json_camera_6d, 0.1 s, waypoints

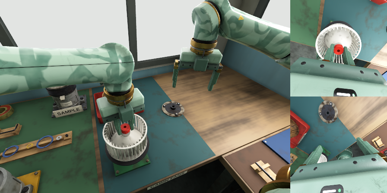R 163 -40 473, 0 78 63, 99 10 -13, 110. L -61 95 414, 1 77 63, 90 -28 34, 28. Base. Camera 1341, 0 -78 -63
{"right": {"position": [0.163, -0.040, 0.473], "rotation": [0.164, -0.618, 0.769, 0.986, 0.105, -0.126], "gripper": 0.110}, "left": {"position": [-0.061, 0.095, 0.414], "rotation": [-0.442, -0.565, 0.697, 0.897, -0.283, 0.340], "gripper": 0.028}, "base": [0.000, 0.000, 0.000]}

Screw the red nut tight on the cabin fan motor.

{"right": {"position": [0.163, -0.040, 0.472], "rotation": [0.166, -0.624, 0.763, 0.986, 0.105, -0.128], "gripper": 0.110}, "left": {"position": [-0.060, 0.096, 0.413], "rotation": [0.454, -0.570, 0.685, 0.891, 0.282, -0.355], "gripper": 0.000}, "base": [0.001, 0.000, 0.000]}
